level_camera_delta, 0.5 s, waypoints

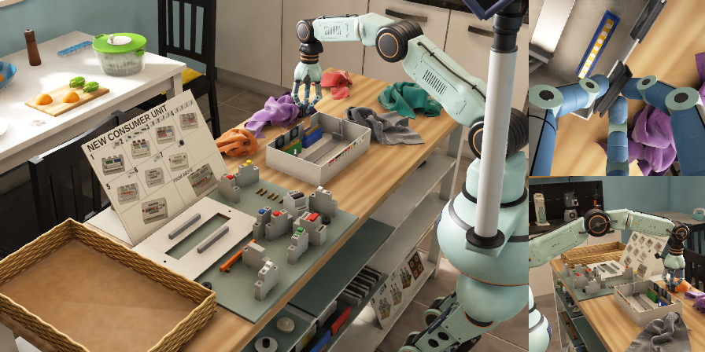R 136 939 1894, -4 99 -11, -80 3 60, 10, tips 0 -16 147, 10 7 146, -9 6 145. Base. Camera 1074, 0 54 84, 100 0 0

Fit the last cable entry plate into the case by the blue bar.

R502512513501500500490t500511495i496490496m501493498 B500500500
